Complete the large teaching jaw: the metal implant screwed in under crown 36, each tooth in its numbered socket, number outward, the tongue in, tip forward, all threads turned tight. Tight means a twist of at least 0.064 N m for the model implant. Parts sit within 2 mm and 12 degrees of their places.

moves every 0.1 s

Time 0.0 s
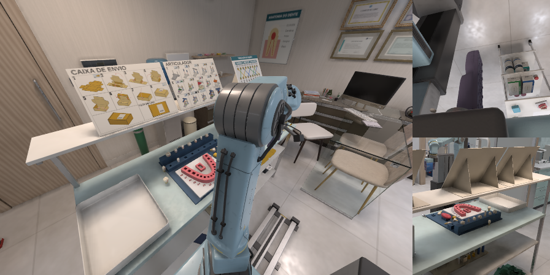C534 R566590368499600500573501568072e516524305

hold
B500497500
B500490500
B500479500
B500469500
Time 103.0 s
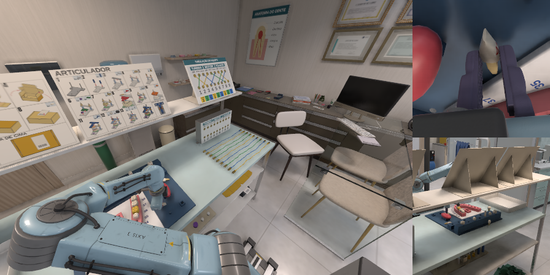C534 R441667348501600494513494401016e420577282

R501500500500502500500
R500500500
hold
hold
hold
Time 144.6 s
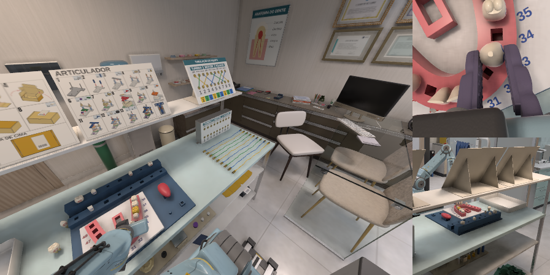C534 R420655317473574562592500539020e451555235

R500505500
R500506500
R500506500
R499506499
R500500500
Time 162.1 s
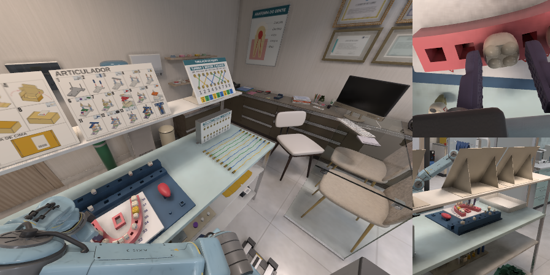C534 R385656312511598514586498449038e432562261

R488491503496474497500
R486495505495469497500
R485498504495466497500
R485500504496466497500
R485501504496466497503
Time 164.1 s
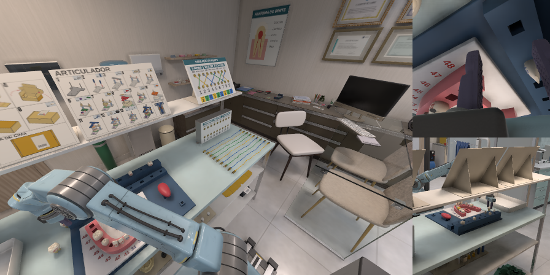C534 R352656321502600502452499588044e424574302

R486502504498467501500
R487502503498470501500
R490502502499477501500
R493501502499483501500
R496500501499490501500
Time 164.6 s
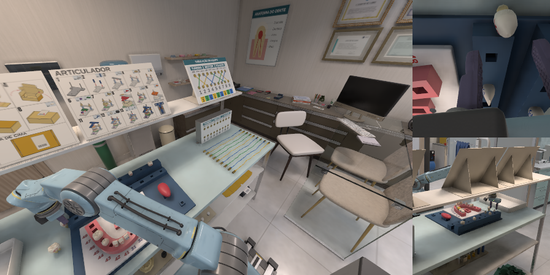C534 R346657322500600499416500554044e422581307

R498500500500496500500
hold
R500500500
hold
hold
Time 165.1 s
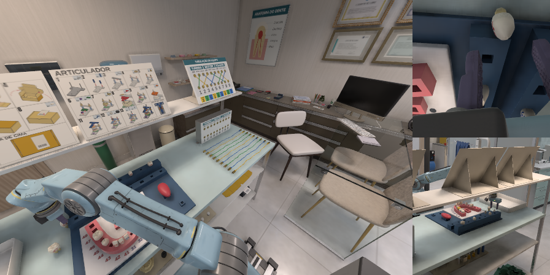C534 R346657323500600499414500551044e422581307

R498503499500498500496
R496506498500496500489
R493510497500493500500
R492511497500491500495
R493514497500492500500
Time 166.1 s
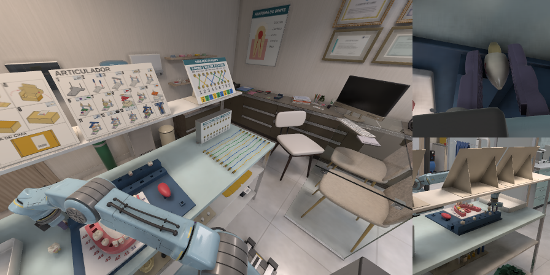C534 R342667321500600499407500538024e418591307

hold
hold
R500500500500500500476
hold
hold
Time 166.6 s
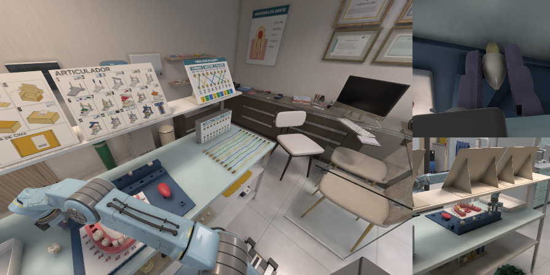C534 R341667321500600499407500538021e418592307

hold
hold
hold
R500492500
R502483499500501500500
R510475497500506500500
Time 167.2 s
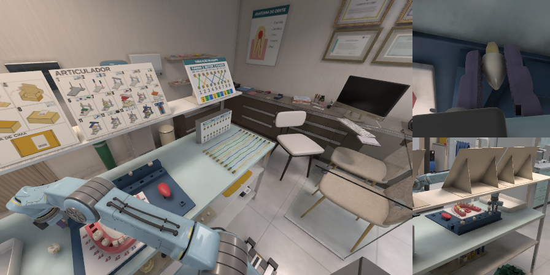C534 R341664321500600499407500538020e419589307

R519472494500512500500
R529473491500518499500
R538478487500523499500
R543483485500525498500
R547486485500528498500
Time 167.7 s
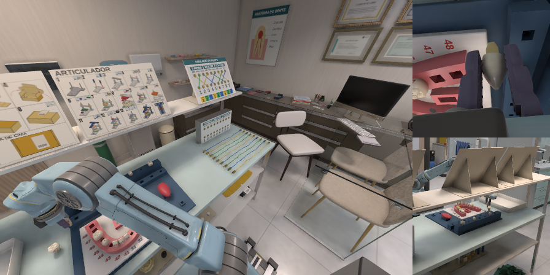C534 R358651315501600499427501568020e430565303

R549488484500529498500
R549488483500529498500
R548488484501529498500
R549488483501530498500e530469477
R549491483501529498500e529473477
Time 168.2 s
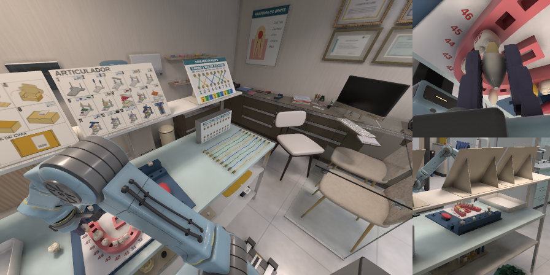C534 R385644306503600499474502597020e447544293

R548496484501529498500
R540508487501524498500
R530521489501518498500
R517524494500511499500
R507520498500504499500
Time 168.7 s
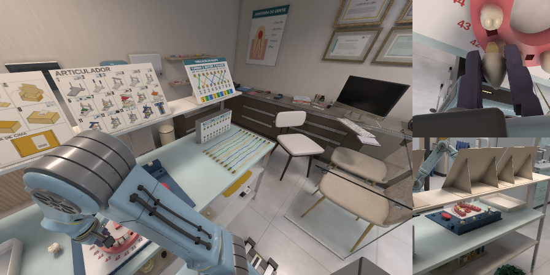C534 R405650300506600499514501599020e454539286

R502512500
R500505499500500500500
hold
hold
R499500501501503501500
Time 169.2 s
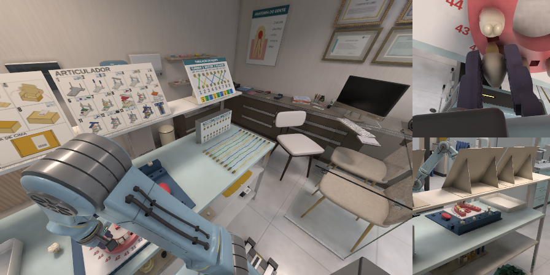C534 R405653300506600499515501599020e452540286

R498500502502506502500
R498499502503507503500
R498500501503507503500
R499500500
hold
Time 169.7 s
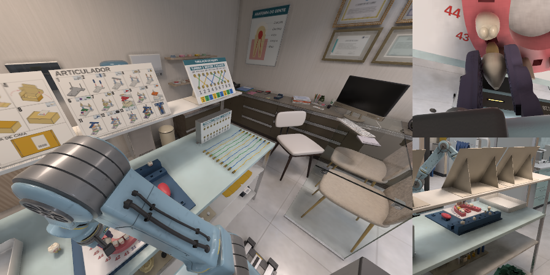C534 R404653300502600502525497597020e453539284

hold
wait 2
R500501500
R500503500
R500505500
R500506500
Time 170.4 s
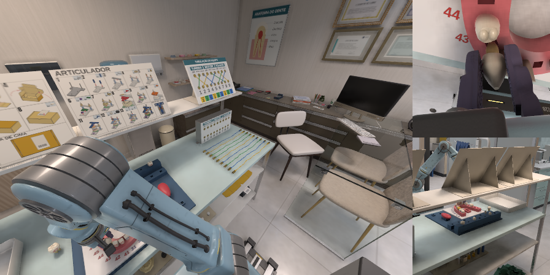C534 R404654300502600502525497597020e452540284

R500506500
R500505500
R500505500
R500506501
R500506501
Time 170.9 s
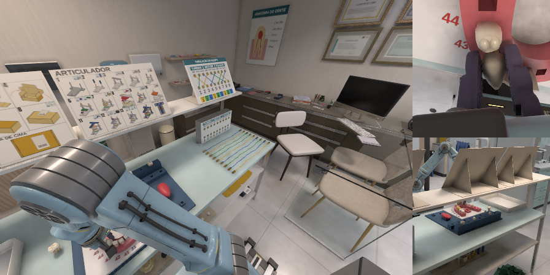C534 R404657300502600502525498597020e450542284

R501506500
R501507500
R500500500
hold
hold
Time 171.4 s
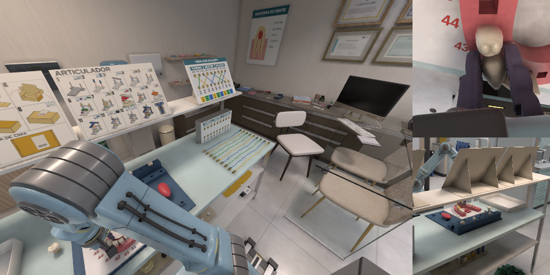C534 R404658300502600502525497597020e450542285

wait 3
R500500500
R500501500
R500504500
R500506500500501500500
R500500500500500500500
hold
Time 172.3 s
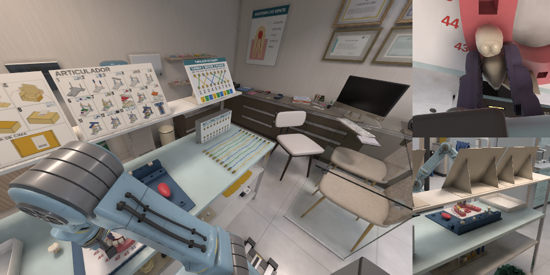C534 R404658300502600502525497597020e449542284

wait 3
R500502500
R500503500
R500504500
hold
hold
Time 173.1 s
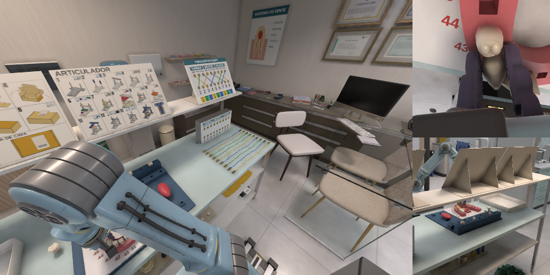C534 R404658300502600502524497597020e449542285

R500503500500498500500
R500502500500494500500
R501501500500491500500
R501500500500489500500
R501499500500490500500
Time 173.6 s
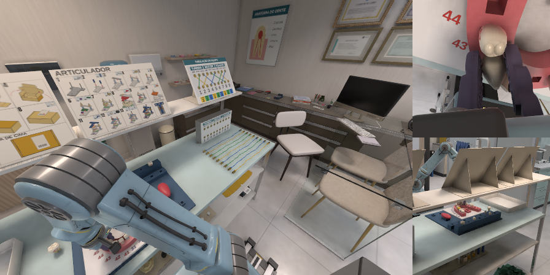C534 R404658300502600503511497599020e450542286

R500498500500492500500
hold
hold
R500500500
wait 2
R500501500
R500502500
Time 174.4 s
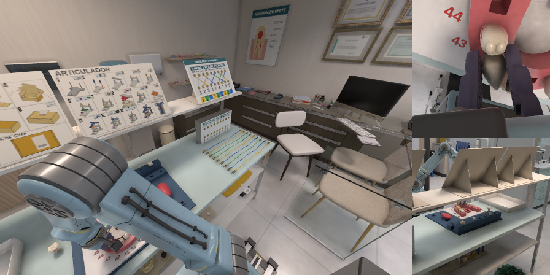C534 R404658300502600503505497600020e450541286

R500504500
R500505500
R500506500
R500505500
hold
hold
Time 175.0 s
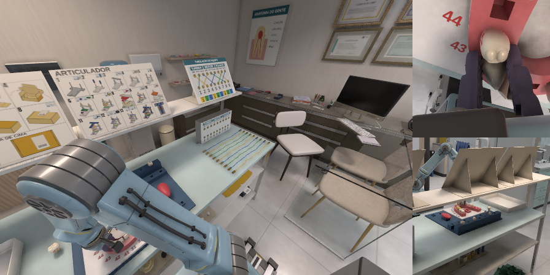C534 R404660300501600503505497600020e449543287

hold
R500500500
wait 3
R500500500500500500510
R500500500500500500504
R500501500500500500506
R500501499
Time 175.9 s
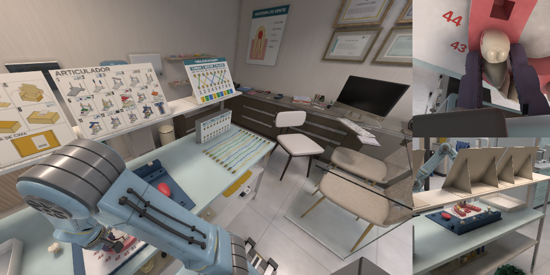C534 R404660300501600503505497600025e449543286

R500499499
R500493499
R498483501500499500500
R494473507501497499500
R487471516502493499504
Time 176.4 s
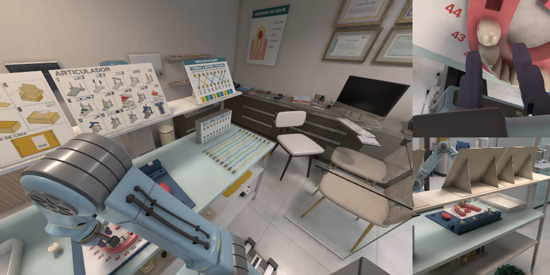C534 R402651302502600504502496600027e453540286

R477478527504489498500
R471488535506486497505
R467497538506485497500
R467502539506485497500
R467504540506484496500
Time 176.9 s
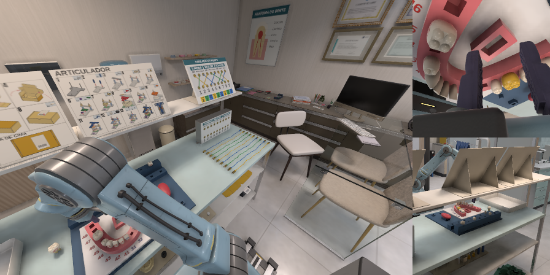C534 R388647319505599514478488597034e446546292

R467504540506484495505
R467504539507485495500
R466504539507485496503
R466504539506484495500
R469504538505485495500
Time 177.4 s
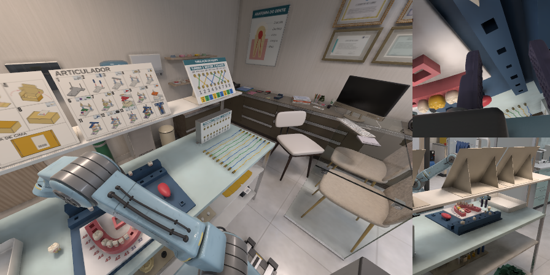C534 R369649341508596527449481584042e432562302

R471504534505487495500
R475503529505489495503
R481502521503492497500
R489501513502495498500
hold
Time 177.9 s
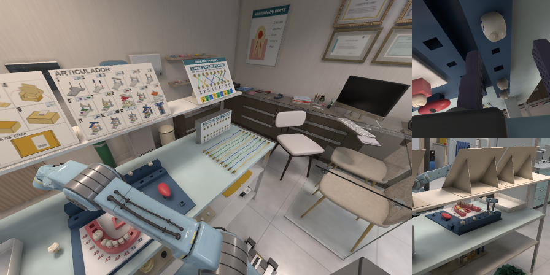C534 R357650356510593535433481571045e424577308

R498501500
hold
hold
R499502501497499498494
R498505501494498496485
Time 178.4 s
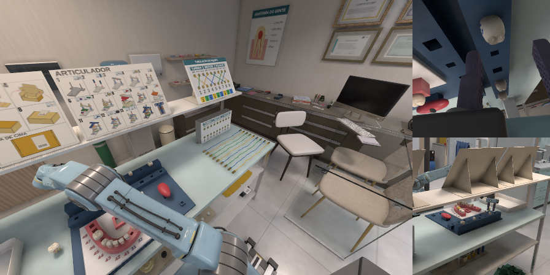C534 R357651356511594532432484571042e424579309

R498510502491498495500
R498512501490498495490
R498513502493499496500
R498514501497500498496
R499508501
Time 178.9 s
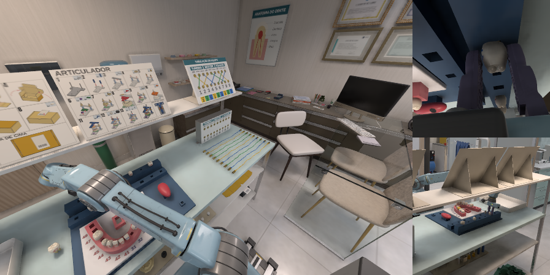C534 R356657356517596522429497571023e421590315

R499503501
hold
hold
R500500500500500500477
hold
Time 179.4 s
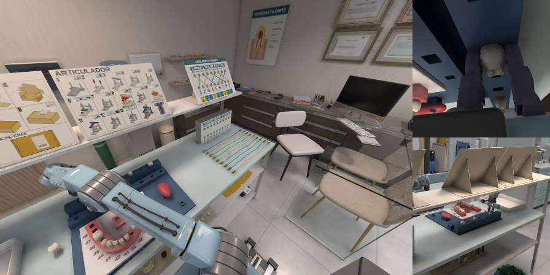C534 R356657357517596521430497571021e420591315

hold
hold
hold
hold
R500494500
R500488500502500501500
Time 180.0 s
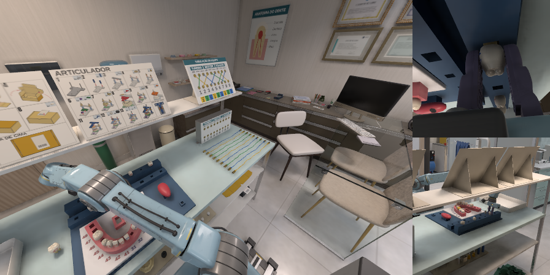C534 R356657357517596521430497571020e421591315

R501485499507500506500
R502486498511499510500
R508489495511497511500
R515494492510494509500
R522496490508491507500
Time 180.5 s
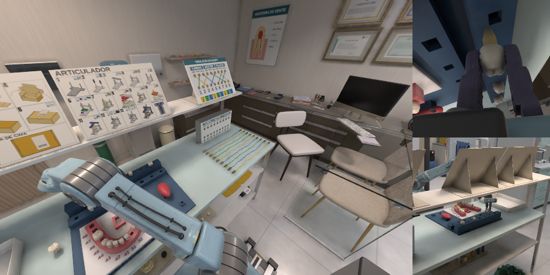C534 R360650354499592540428472563020e428571307

R532495485503486502500
R542495481499481497500e530459489
R548494478498479494500e533460492
R549495477498478494500e535464496
R549494478497478494500e537466498
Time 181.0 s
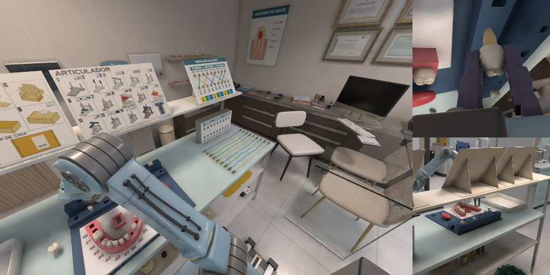C534 R384647343490592537408477532020e444549301

R549494479497478494500
R549495478498478495500
R550495477499477495500
R549495478499477496500
R548499479499478496500
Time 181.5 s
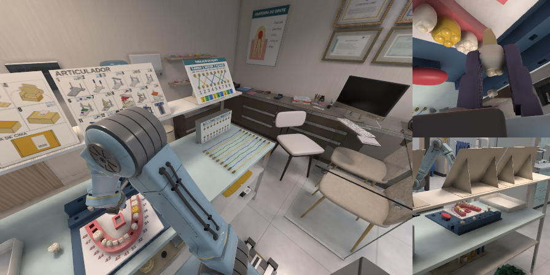C534 R411645331483594529402485491020e465534299

R543507481500481497500
R534515484500484497500
R520519490500490498500
R509518496500496499500
R502510499
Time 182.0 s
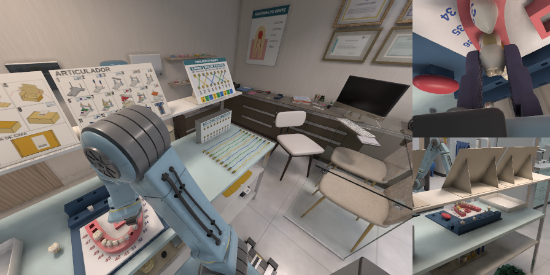C534 R424652325481595525405488471020e468532295

hold
R500500500
hold
hold
hold
R500501500500499500500
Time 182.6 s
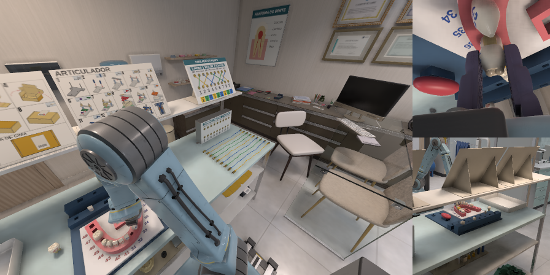C534 R424653325481595525405488471020e467532294

R499502500500499499500
R500504501
R500505501
R500505499
R500505500
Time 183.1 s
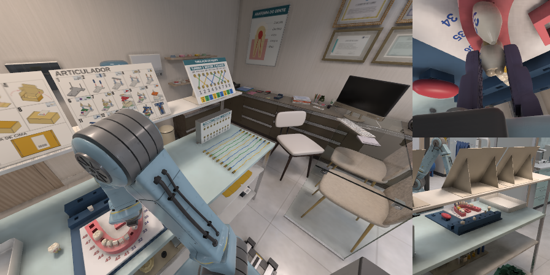C534 R423655325481595525405489470020e464533294

R500506500
R500506500
R499506500
R500505501
R499505501
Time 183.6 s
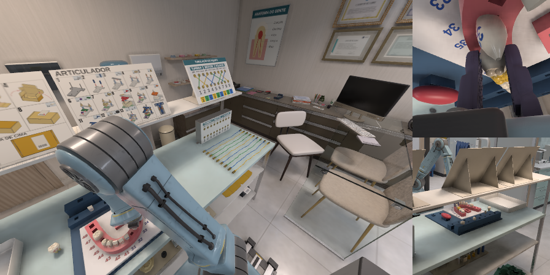C534 R424658325481595525405489470020e460535291

R499506501
R499505501
R499503500
R500501500
hold
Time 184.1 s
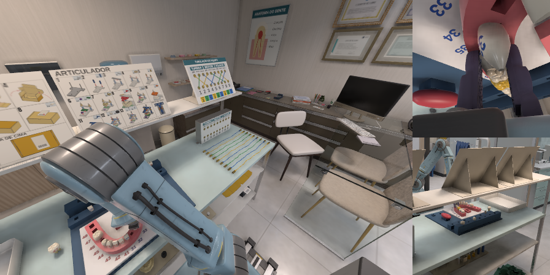C534 R424660325481595525405489470020e457537289

hold
R500500500
hold
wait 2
R500500500500500500510
R500500500500500500504
